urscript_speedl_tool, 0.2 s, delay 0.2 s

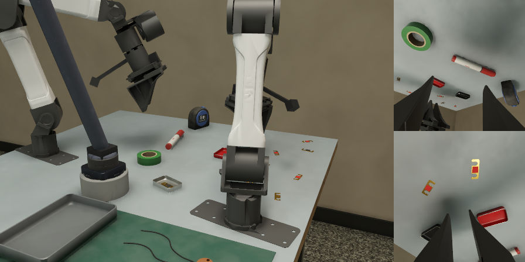R 161 312 940, -10 99 13, -68 3 -74, 29. L -142 249 1004, 44 90 -2, 0 2 100, 75. Camera 1173, 0 31 95, 100 0 0

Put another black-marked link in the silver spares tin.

speedl(in_tool([0.141, -0.218, 0.001, -0.01, 0.01, -0.17]), a=5) # right
rq_move(156) # right
speedl(in_tool([0.000, 0.000, 0.000, 0.00, 0.00, 0.00]), a=5) # left
rq_move(0) # left
